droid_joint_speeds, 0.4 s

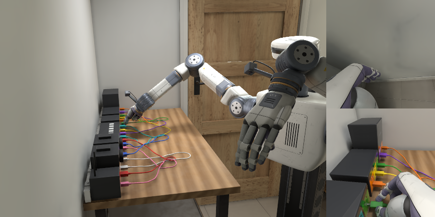R joints 5 120 -42 95 -119 58 -18, 356 -789 42, 47 -41 -79, -65 -76 0, 0, tips 9 39 124, 17 59 126, 6 45 63, -10 43 56, -22 41 50. L joints 111 35 -72 85 76 -98 47, 601 171 278, 0 0 -100, -100 0 0, 96, tips 15 12 123, 21 -106 124, 4 -106 125, -13 -107 122, -28 -104 102. Torso joints 541. Base. Camera 1104 463 551, -61 -74 -29, -77 64 -2

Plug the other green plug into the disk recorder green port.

[-0.04, -0.04, 0.07, -0.06, 0.00, 0.02, -0.03, 1.00, 0.004, 0.000, -0.002, 0.000, 0.000, 0.000, 0.000, 0.000, 0.000, 0.000, 0.000, 0.000, 0.000, 0.000, 0.000, 0.00, -0.01, 0.00, -0.01, 0.00, 0.00, 0.00, 0.00, 0.000, 0.000, 0.000, 0.000, 0.000, 0.000, 0.000, 0.000, 0.000, 0.000, 0.000, 0.000, 0.000, 0.000, 0.000, 0.000, 0.000, 0.000, 0.000]
